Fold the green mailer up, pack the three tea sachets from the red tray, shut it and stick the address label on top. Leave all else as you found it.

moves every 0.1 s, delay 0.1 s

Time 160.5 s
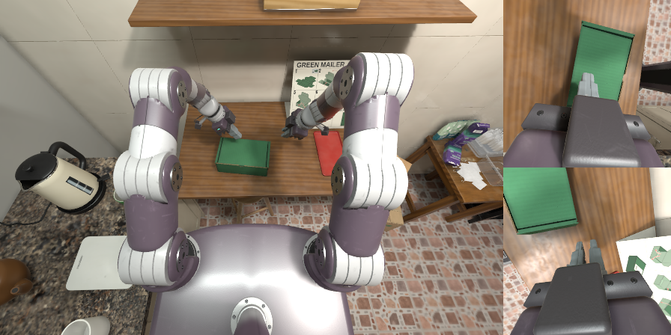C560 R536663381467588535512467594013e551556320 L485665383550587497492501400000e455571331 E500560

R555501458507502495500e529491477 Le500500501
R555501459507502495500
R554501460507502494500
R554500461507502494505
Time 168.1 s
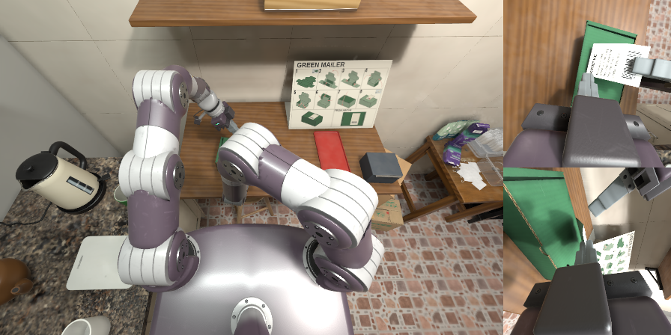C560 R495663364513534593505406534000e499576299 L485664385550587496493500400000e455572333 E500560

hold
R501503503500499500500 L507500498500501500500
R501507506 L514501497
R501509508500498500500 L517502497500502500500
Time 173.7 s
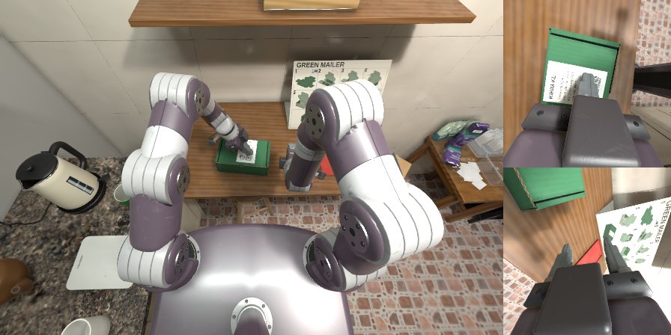C560 R536662358508562578507421561061e533558305 L498677370550587494489500401000e462573331 E500560

L499488485
L497495475
L498506480
L499514492
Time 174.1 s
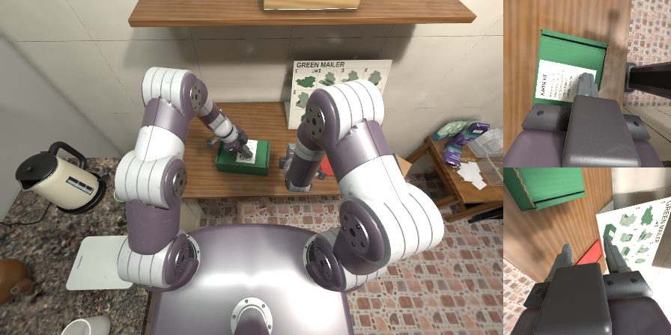C560 R536662358508561578507421561061e533558305 L497674363550587495490500401000e462567328 E500560

L500512499
hold
hold
hold
L499486499
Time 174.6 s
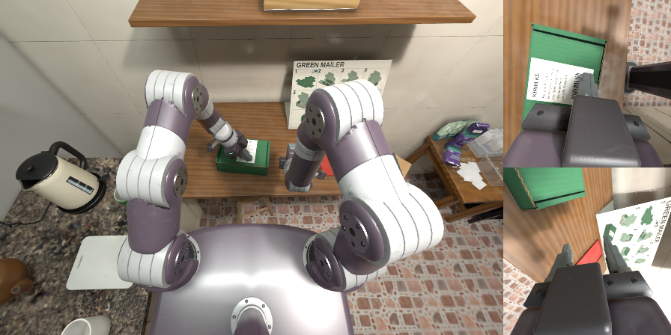C560 R536662358508562578507421561061e533558306 L497678363550586495489500401000e462570329 E500560

L495472500500500500519
L478465503
L458468504500500500537
L445471506
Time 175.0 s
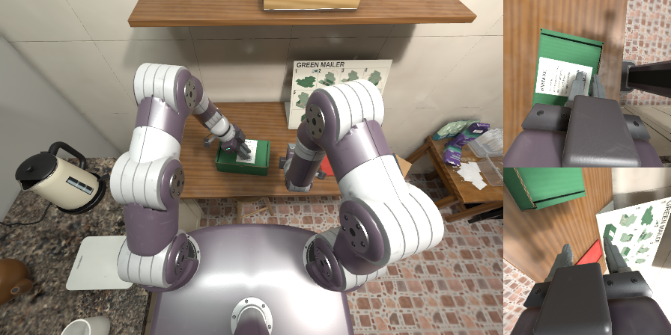C560 R536662358508562578507421561061e533558305 L493669363550587495489500401019e459563325 E500560

L441474507500500500520
L440476507
L444477506
L464485503
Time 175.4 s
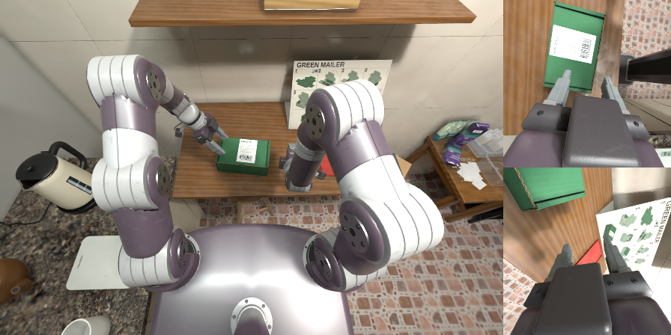C560 R537662358508562578506421561061e534558305 L469658366550586495490500401060e446558322 E500560

hold
L499498499
hold
hold
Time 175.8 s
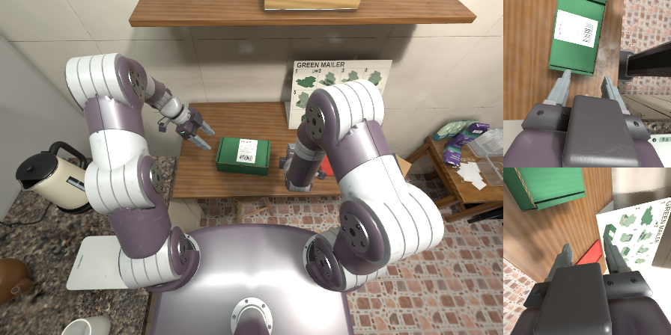C560 R537662358508562578506421561061e534558305 L460654367550587495490500401060e441557321 E500560

hold
hold
hold
hold
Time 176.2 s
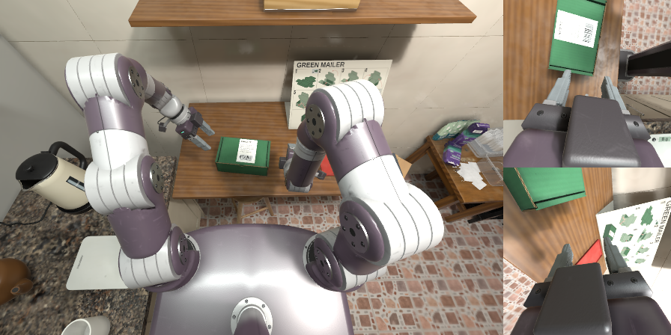C560 R537662358508562578506421561061e533558305 L460654367550587495490500401060e441557320 E500560

hold
hold
hold
hold
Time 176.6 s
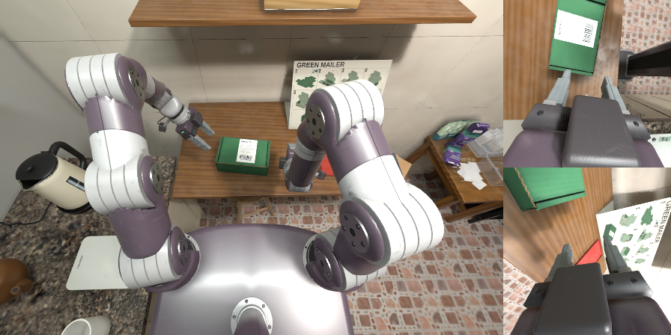C560 R536662358508562578507421561061e533558305 L460654367550587495490500401060e441557320 E500560

hold
hold
hold
hold
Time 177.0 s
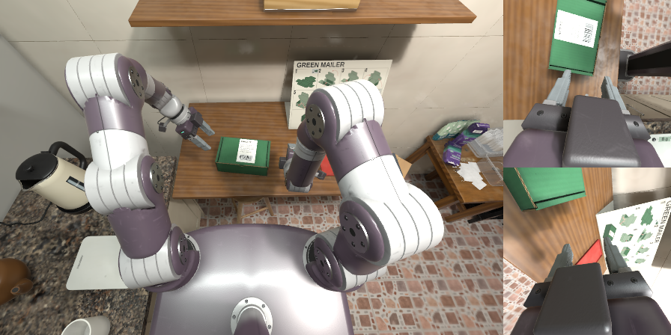C560 R537662358508562578506421561061e533558305 L460654367550587495490500401060e441557320 E500560

done
